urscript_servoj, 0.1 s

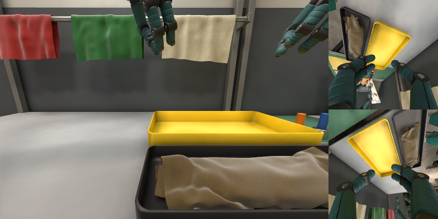R joints 76 90 -21 115 -64 88 72, 438 -243 207, 16 41 -90, -94 35 -1, 36, tips 0 -27 145, 12 26 146, -12 26 146. L joints 117 61 -59 115 -76 78 105, 439 11 212, 17 -41 -90, 94 34 2, 36, tips 0 27 146, 12 -26 147, -12 -26 147. Torso joints 413. Base. Head 0 13. Camera 193 0 135, 98 0 -22, 0 -100 0
servoj([1.3235, 1.5767, -0.3613, 2.0132, -1.1157, 1.5402, 1.2614]) # right
rq_move(182) # right
set_thumb([0.000, -0.027, 0.145]) # right
set_index([0.012, 0.026, 0.146]) # right
set_middle([-0.012, 0.026, 0.146]) # right
servoj([2.0459, 1.0564, -1.0344, 2.0072, -1.3293, 1.3636, 1.8243]) # left
rq_move(183) # left
set_thumb([0.000, 0.027, 0.146]) # left
set_index([0.012, -0.026, 0.147]) # left
set_middle([-0.012, -0.026, 0.147]) # left
set_torso([0.413])
set_base([0.000, 0.000, 0.0000])
set_head([0.0012, 0.2190])

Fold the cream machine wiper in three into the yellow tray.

servoj([1.3101, 1.5710, -0.3357, 1.9445, -1.1131, 1.4653, 1.2856]) # right
servoj([2.0255, 1.0982, -1.0060, 1.9801, -1.3640, 1.2842, 1.8552]) # left
rq_move(182) # left
set_middle([-0.012, -0.025, 0.147]) # left
set_head([0.0012, 0.2214])
